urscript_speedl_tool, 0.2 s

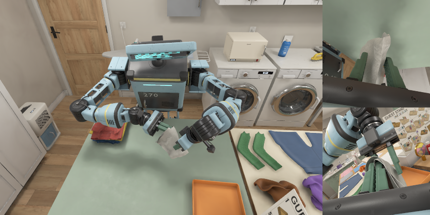R 37 584 570, 82 -7 -57, -53 30 -79, 2. L 72 631 530, -38 85 36, -69 0 -72, 35. Base. Camera 869, -1 62 78, 100 1 0

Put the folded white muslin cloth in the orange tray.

speedl(in_tool([0.000, 0.000, 0.000, 0.00, 0.00, 0.00]), a=5) # right
rq_move(242) # right
speedl(in_tool([0.001, 0.000, 0.003, -0.01, 0.04, 0.01]), a=5) # left
rq_move(194) # left
set_base([0.000, 0.000, 0.00])
